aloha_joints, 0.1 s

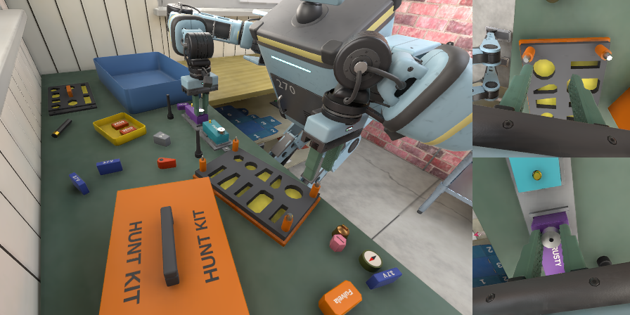R joints 132 40 -97 124 96 -86 171, 416 -147 59, -1 -1 -100, 100 4 -1, 22. L joints 118 72 -65 130 102 -107 -31, 384 323 136, 0 0 -100, 100 0 0, 45. Torso joints 317. Base. Camera 726 498 419, -47 -63 -62, -83 55 7
[2.056, 1.249, -1.133, 2.260, 1.779, -1.865, -0.534, 0.41, 2.311, 0.704, -1.699, 2.160, 1.668, -1.494, 2.977, 0.20, 0.317, 0.000, 0.000, 0.000]

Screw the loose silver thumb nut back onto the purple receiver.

[2.056, 1.249, -1.133, 2.260, 1.778, -1.865, -0.534, 0.41, 2.312, 0.704, -1.700, 2.167, 1.659, -1.493, 2.985, 0.30, 0.317, 0.000, 0.000, 0.000]
